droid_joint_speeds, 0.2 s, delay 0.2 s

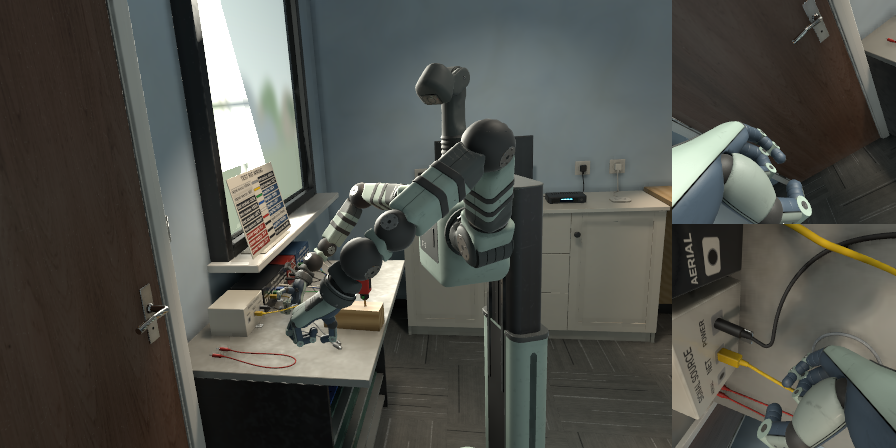R joints 96 66 30 83 -18 -23 94, 545 -361 79, 81 59 0, -10 13 -99, 12, tips 14 22 91, 14 57 91, 5 36 62, -8 33 56. L joints 169 34 -23 107 -7 -26 -39, 477 381 306, -3 -17 -99, -99 16 0, 13, tips 14 -21 91, 14 -58 92, 6 -37 62, -8 -34 56. Torso joints 733. Base. Camera 520 1197 739, -12 -96 -25, -99 15 -8

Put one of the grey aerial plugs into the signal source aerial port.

[0.09, 0.05, -0.03, 0.07, 0.06, 0.01, -0.03, 0.85, 0.000, 0.000, 0.000, 0.000, 0.000, 0.000, 0.000, 0.000, 0.000, 0.000, 0.000, 0.000, 0.00, 0.00, 0.00, 0.00, 0.00, 0.00, 0.00, 0.83, 0.000, 0.000, 0.000, 0.000, 0.000, 0.000, 0.000, 0.000, 0.000, 0.000, 0.000, 0.000, 0.000, 0.000, 0.000, 0.00]
